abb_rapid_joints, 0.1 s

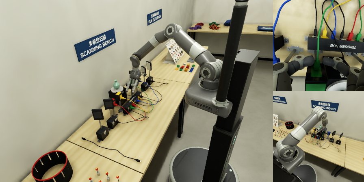R joints 16 56 26 82 -38 53 -105, 713 38 142, 4 8 -100, -30 95 6, 19, tips 0 -22 158, 30 124 157, 0 20 160, -30 124 157. Torso joints 875. Base. Camera -272 1027 956, 60 -60 -52, -74 -67 -8
MoveAbsJ [15.6,56.0,26.3,81.5,-38.0,53.0,-104.8], vmax, fine, tool0;
g_MoveTo 18.9;
Set_thumb [0.0,-22.2,157.8];
Set_index [30.3,124.4,157.3];
Set_middle [0.0,20.0,160.1];
Set_ring [-30.3,124.4,157.3];
Set_torso [875.2];
Set_base [0.0,0.0,0.0];

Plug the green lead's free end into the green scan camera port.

MoveAbsJ [15.7,54.7,26.3,82.9,-37.7,52.8,-103.9], vmax, fine, tool0;
g_MoveTo 18.1;
Set_thumb [0.0,-22.1,157.8];
Set_index [30.3,124.2,157.9];
Set_middle [0.0,19.6,160.5];
Set_ring [-30.3,124.8,156.9];
